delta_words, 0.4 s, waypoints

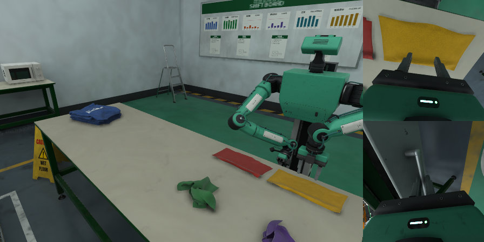R 600 788 1085, -48 73 -49, 51 69 52, 12. L 580 576 793, 0 100 1, 72 0 -69, 60. Base. Camera 1459, 0 37 93, 100 0 0

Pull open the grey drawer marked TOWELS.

R right 73 up 1 away 76 tipaway 1 close 11 L right 0 B500500500
